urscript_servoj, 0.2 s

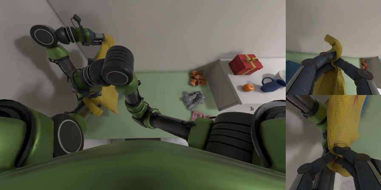R joints -58 37 137 33 -108 165, 271 226 1253, 10 46 -88, 18 -88 -43, 0, tips 0 -4 145, 12 8 146, -12 6 146. L joints 22 34 123 80 -100 115, 605 232 1253, 67 -37 -64, -10 -90 42, 0, tips 0 9 144, 12 -1 146, -12 -2 145. Torso joints 619. Base. Head 0 64. Camera 95 4 1603, 43 0 -90, 0 -100 0
servoj([-1.0062, 0.6464, 2.3850, 0.5806, -1.8877, 2.8835]) # right
rq_move(255) # right
set_thumb([0.000, -0.004, 0.145]) # right
set_index([0.012, 0.008, 0.146]) # right
set_middle([-0.012, 0.006, 0.146]) # right
servoj([0.3892, 0.5887, 2.1450, 1.3996, -1.7453, 2.0053]) # left
rq_move(255) # left
set_thumb([0.000, 0.009, 0.144]) # left
set_index([0.012, -0.001, 0.146]) # left
set_middle([-0.012, -0.002, 0.145]) # left
set_torso([0.619])
set_base([0.000, 0.000, 0.0000])
set_head([0.0019, 1.1205])

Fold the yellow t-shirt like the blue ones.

servoj([-0.9924, 0.6424, 2.4084, 0.5981, -1.8976, 2.8929]) # right
set_thumb([0.000, 0.027, 0.122]) # right
set_index([0.012, -0.018, 0.132]) # right
set_middle([-0.012, -0.019, 0.131]) # right
servoj([0.3697, 0.5898, 2.1554, 1.3806, -1.7438, 2.0141]) # left
set_thumb([0.000, -0.022, 0.125]) # left
set_index([0.012, 0.024, 0.130]) # left
set_middle([-0.012, 0.020, 0.131]) # left
set_base([0.001, -0.025, 0.0008])
